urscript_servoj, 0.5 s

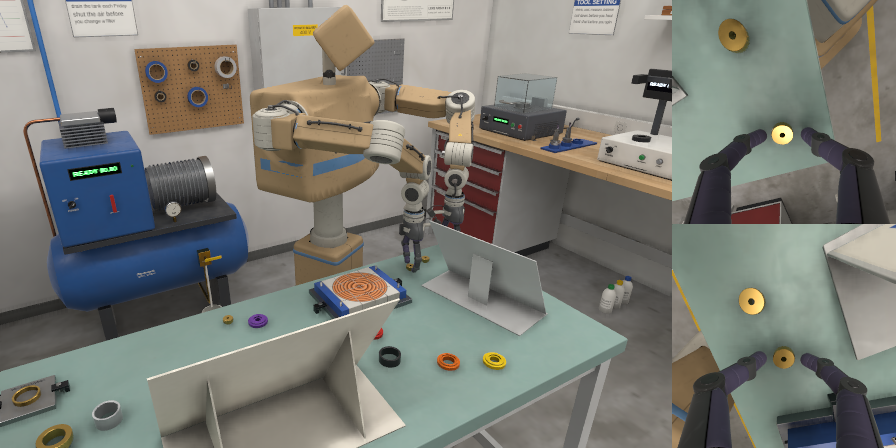R joints 90 -12 -123 84 -57 3 -129, 321 -25 22, 0 0 -100, 72 -69 0, 39, tips 0 -28 146, 0 27 147. L joints 90 10 -121 88 -59 1 125, 379 149 23, 0 0 -100, -73 69 0, 39, tips 0 28 146, 0 -28 146. Torso joints 617. Base. Camera 823 -1199 728, -50 76 -41, 84 54 -1
servoj([1.5724, -0.2112, -2.1420, 1.4697, -1.0024, 0.0482, -2.2545]) # right
rq_move(176) # right
set_thumb([0.000, -0.028, 0.146]) # right
set_index([0.000, 0.027, 0.147]) # right
servoj([1.5686, 0.1792, -2.1184, 1.5413, -1.0210, 0.0093, 2.1813]) # left
rq_move(176) # left
set_thumb([0.000, 0.028, 0.146]) # left
set_index([0.000, -0.028, 0.146]) # left
set_torso([0.617])
set_base([0.000, 0.000, 0.0000])

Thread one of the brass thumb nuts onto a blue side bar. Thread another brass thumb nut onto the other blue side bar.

servoj([1.5642, -0.2127, -2.1493, 1.4616, -0.9954, 0.0428, -2.2591]) # right
rq_move(188) # right
set_thumb([0.000, -0.024, 0.146]) # right
set_index([0.000, 0.022, 0.147]) # right
servoj([1.5598, 0.1772, -2.1213, 1.5313, -1.0151, 0.0041, 2.1748]) # left
rq_move(188) # left
set_thumb([0.000, 0.024, 0.146]) # left
set_index([0.000, -0.023, 0.146]) # left
set_base([0.000, 0.000, -0.0001])
